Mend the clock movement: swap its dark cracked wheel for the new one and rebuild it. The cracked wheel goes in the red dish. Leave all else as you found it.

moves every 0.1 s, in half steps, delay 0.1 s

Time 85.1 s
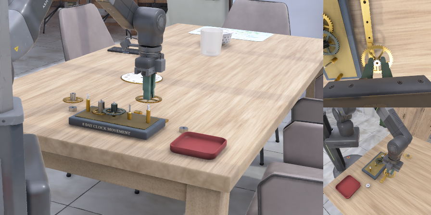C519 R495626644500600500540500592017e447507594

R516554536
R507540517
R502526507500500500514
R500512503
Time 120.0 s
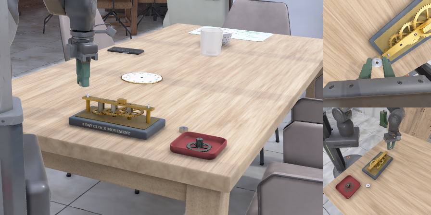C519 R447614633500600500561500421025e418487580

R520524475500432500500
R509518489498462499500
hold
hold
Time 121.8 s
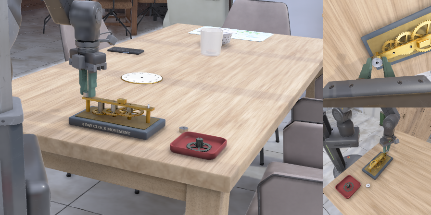C519 R450620628500600500567500426025e421488581

R503502503500612500500
R503502503500612500500
R503502503500612500500
R503502503500612500500
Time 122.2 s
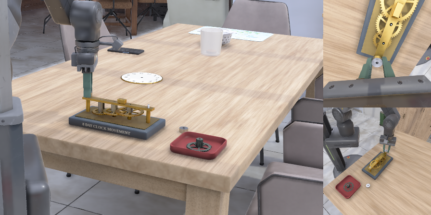C519 R450620628500600500491500400025e422488581

R502502501500610500500
R502502501500610500500
R502502501500612500500
R503502503500612500500
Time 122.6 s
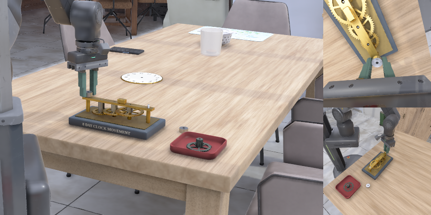C519 R450620628500600500421500439025e422488581

R503502503500610500500
R503502503500610500500
R503502503500612500500
R503502503500612500500
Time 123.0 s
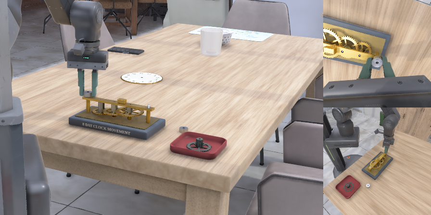C519 R450620628500600500401500517025e422488581

R502502501500610500500
R500502503500610500500
R500502503500612500500
R502502504500612500500
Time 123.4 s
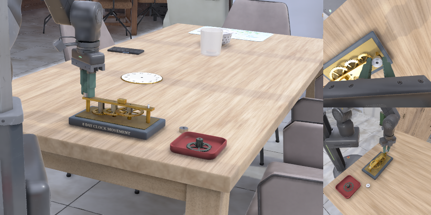C519 R450620628500600500446500584025e422488581

R502502504500610500500
R502502504500610500500
R502502504500610500500
R502502504500610500500
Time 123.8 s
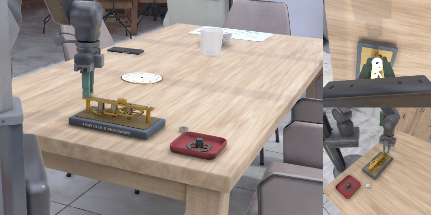C519 R450620628500600500526500597025e422488581

R502502504500612500500
R502502504500612500500
R502502504500610500500
R502504504500604500510
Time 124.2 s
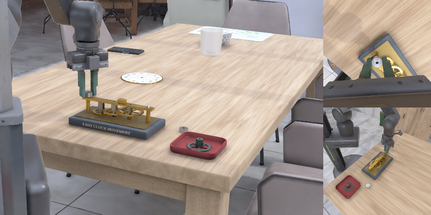C519 R450620628500600500589500546025e421488581

R502504504500566500508
R502504504500524500500
hold
R502502501
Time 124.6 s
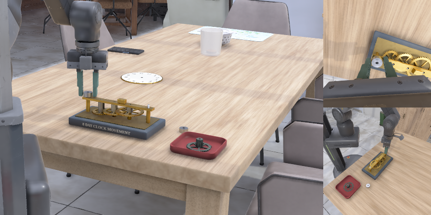C519 R451620628500600500600500498034e421488581

hold
hold
hold
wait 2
R500502503500454500500
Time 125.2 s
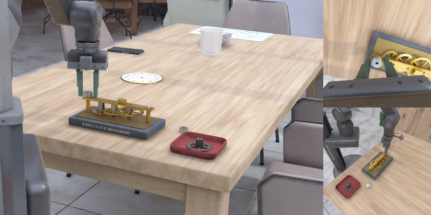C519 R451620628500600500600500498033e422488581

R500502503500408500500
R502502501500390500500
R502502501499390502500
R502502501499390502500
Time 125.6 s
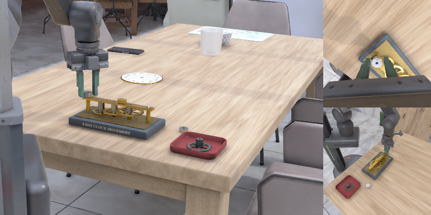C519 R451620628500600500581499558033e421488581

R500502503500388500500
R500500503500388500500
R500500503500390500500
R503502503500390500500
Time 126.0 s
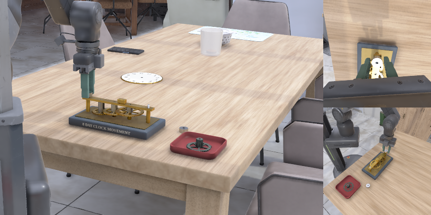C519 R450620628500600500512500599033e422488581

R502502501500388500500
R502502501500388500500
R500502503500390500500
R500502503500390500500
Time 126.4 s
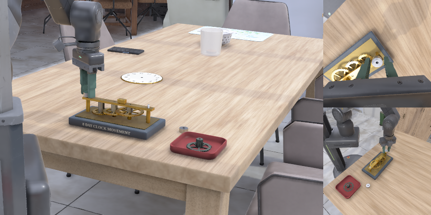C519 R451620628500600501435499576033e422488581

R500502503498388499500
R502502501498388499500
R502502501499390502500
R502502501499390502500
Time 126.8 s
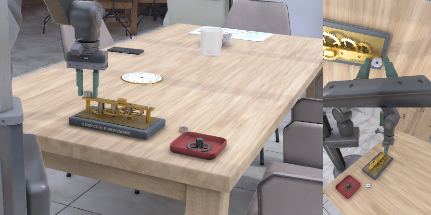C519 R450620628500600500400500502033e421488581

R503502503500390500500
R500502503500388500500
R500502503500388500500
R502502501500390500500
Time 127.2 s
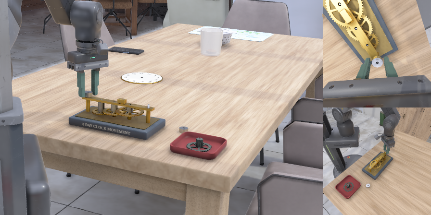C519 R450620628500600500431500428033e422488581

R502502501500390500500
R502500501500390500500
R500500503500388500500
R500502503500388500500
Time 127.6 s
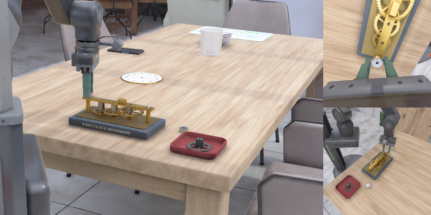C519 R451620628500600500506500400033e422488581

R502502504500390500500
R503502503500390500500
R502502501500396500500
R502502501500436500500
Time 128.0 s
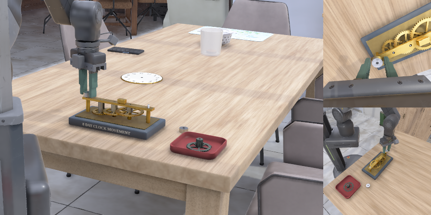C519 R451620628500600500578500437033e421488581

R500502503500478500500
hold
R502502501500500500487
hold
hold
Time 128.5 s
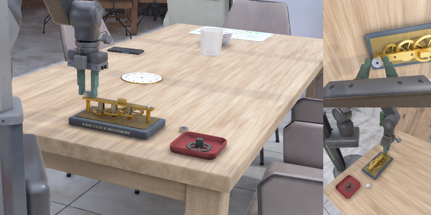C519 R451620628501600500588500453033e421488581

hold
hold
hold
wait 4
R502502501499508502494
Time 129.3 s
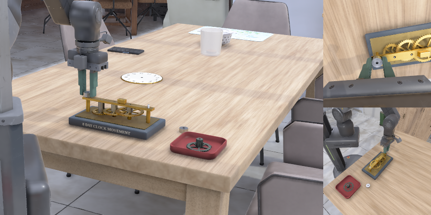C519 R450620628501600500588500453025e421488581

R502502501499546502500
R502502501500586500500
R500502503500606500500
R500502503500610500500
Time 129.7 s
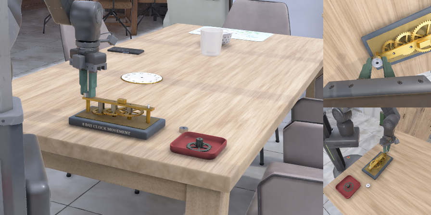C519 R451620628500600500568500426025e422488581

R500502503500612500500
R500502503500612500500
R500502503500610500500
R500502503500610500500
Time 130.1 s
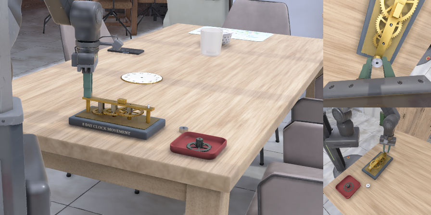C519 R451620628500600500491500400025e422488581

R502502504500612500500
R502502504500612500500
R502502504500610500500
R502502504500610500500
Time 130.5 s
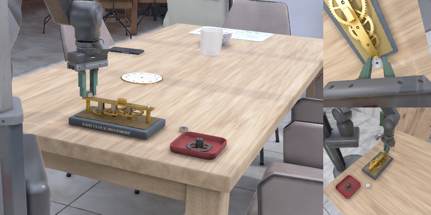C519 R450620628500600500421500439025e421488581

R502502504502612501500
R502502504502612501500
R502502504500610500500
R502502504500610500500
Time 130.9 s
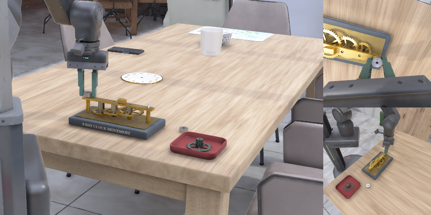C519 R450620628500600500402500518025e422488581

R502502504500612500500
R502502504500612500500
R502502504500610500500
R502502504500610500500
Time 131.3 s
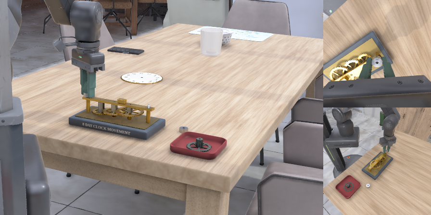C519 R450620628500600500447500585025e422488581

R502502504500612500500
R502502504500612500500
R502502504500610500500
R502502504500610500500
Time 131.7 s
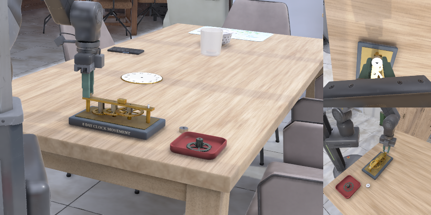C519 R450620628500600500526500596025e422488581

R502502504500612500500
R502502504500612500500
R502502504500610500500
R502502504500602500510
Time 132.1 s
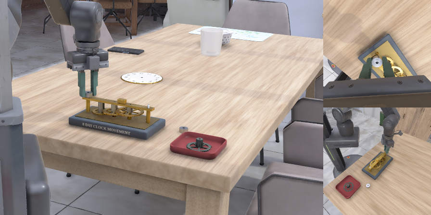C519 R450620628500600500589500546025e422488581

R502502504500566500508
hold
hold
hold
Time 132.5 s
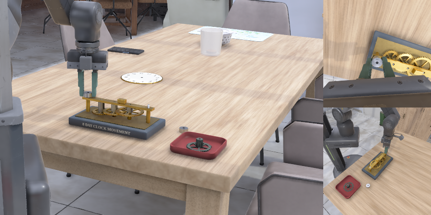C519 R450620628500600500600500498025e422488581

hold
hold
hold
R502502501500454500500
R502502501500408500500
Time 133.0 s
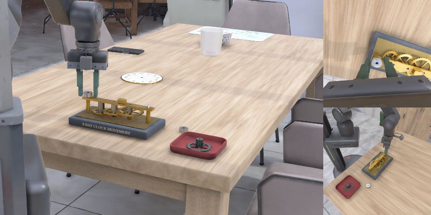C519 R451620628500600500600500498033e422488581

R502502501500390500500
R500502503500390500500
R500502503500390500500
R502502501500390500500
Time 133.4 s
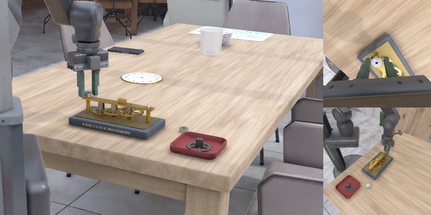C519 R451620628500600501575500566033e422488581

R502502501498388499500
R502502501498388499500
R500502503499390502500
R502502501499390502500
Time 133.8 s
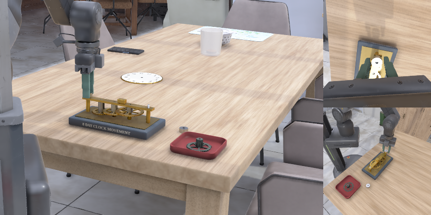C519 R451620628500600500501500600033e421488581

R502502501500388500500
R500502503500388500500
R500502503500390500500
R500502503500390500500
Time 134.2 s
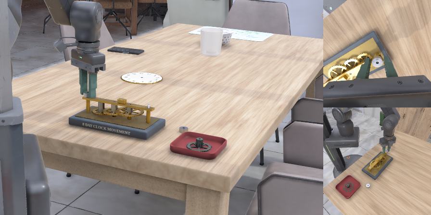C519 R450620628500600500427500568033e422488581

R502502501500390500500
R503502503500388500500
R503502503500388500500
R500502503500390500500
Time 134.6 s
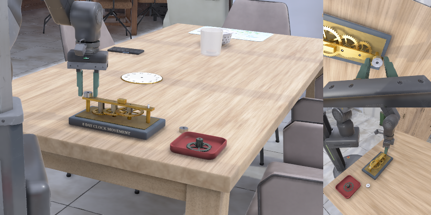C519 R451620628500600500400500492033e422488581

R500502503500390500500
R502502501498390499500
R502502501498390499500
R500502503500388500500
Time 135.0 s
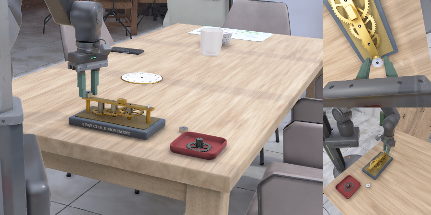C519 R451620628500600500438500421033e422488581

R500502503500388500500
R502500501500390500500
R502500501500390500500
R502502501500390500500
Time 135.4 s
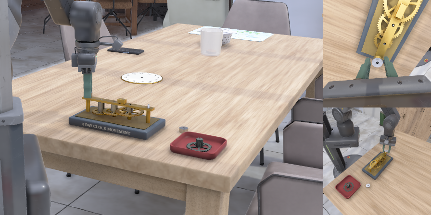C519 R450620628500600500516500401033e421488581

R502502501500388500500
R500502503500396500500
R502502504500436500500
R502502501499476502500
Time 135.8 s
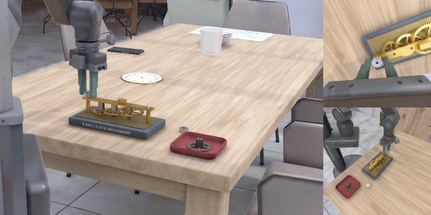C519 R450620628500600500583500444033e421488581

R502502501
R500502503500500500487
hold
R502502501
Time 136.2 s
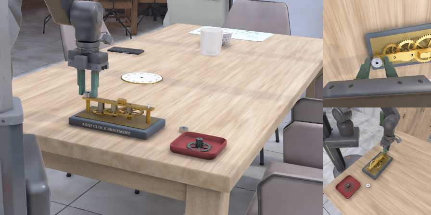C519 R451620628500600500588500453033e422488581

hold
R502502501500508500500
R502502501500548500494
R502502501500588500500
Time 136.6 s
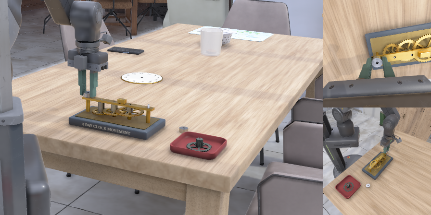C519 R450620628500600500587500451025e422488581

R502502501500606500500
R500502503499610502500
R500502503499612502500
R500502503500612500500
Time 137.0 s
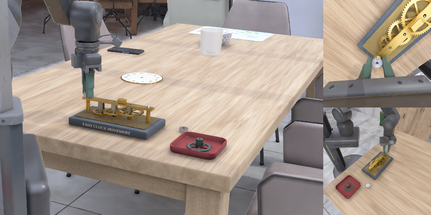C519 R451620628500600500533500406025e422488581

R500502503500610500500
R500502503500610500500
R502502504500612500500
R502502504500612500500
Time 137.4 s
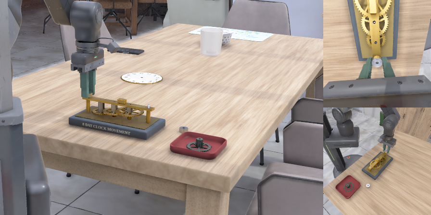C519 R451620628500600500452500412025e422488581

R502502504500610500500
R502502504500610500500
R502502504500612500500
R502502504500612500500
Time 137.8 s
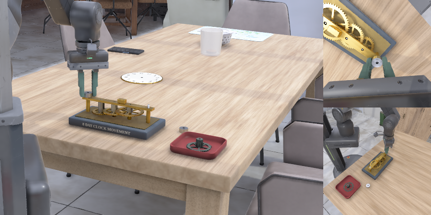C519 R450620628500600500403500476025e422488581

R502502504500610500500
R502502504500610500500
R502502504500612500500
R502502504500612500500
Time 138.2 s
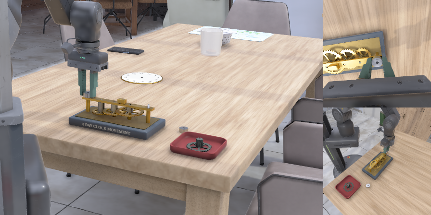C519 R450620628500600500417500555025e422488582

R502502504501610498500
R502502504501610498500
R502502504500612500500
R502502504500612500500
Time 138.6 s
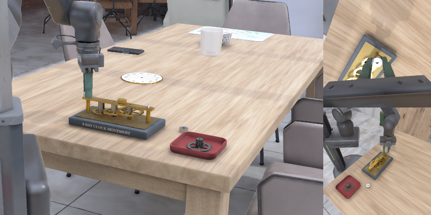C519 R450620628500600500485500599025e422488581

R502502504500610500500
R502502504500610500500
R502502504500612500500
R502502504500612500500
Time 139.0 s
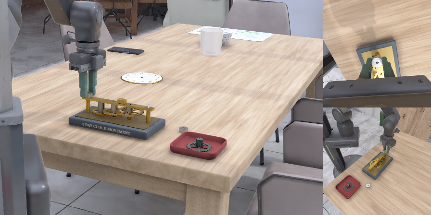C519 R450620628500600500563500578025e422488582

R502502504500610500500
R502502504500602500510
R502502504500566500508
hold
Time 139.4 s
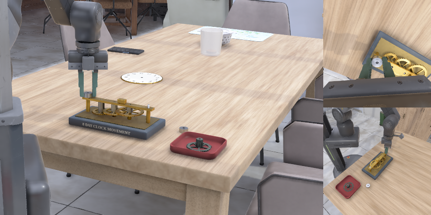C519 R450620628500600500600500509025e422488581

hold
hold
hold
hold
hold
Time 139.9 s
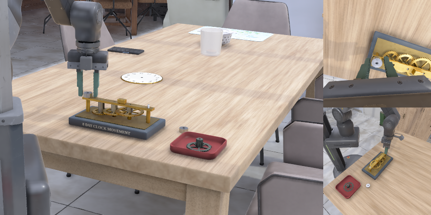C519 R451620628500600500600500498033e422488582

R502502501500454500500
R502502501500408500500
R502502501500392500500
R500502503500390500500
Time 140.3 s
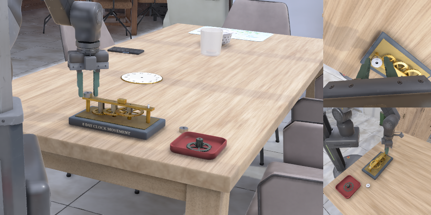C519 R451621628500600500591500540033e422488581

R500502503500388500500
R502502501500388500500
R502502501500390500500
R502502501500390500500
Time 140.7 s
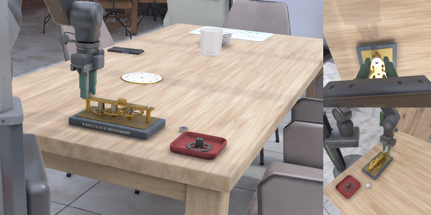C519 R451621628500600500532500595033e422488581

R500502503500390500500
R500502503500388500500
R500502503500388500500
R502502501498390499500
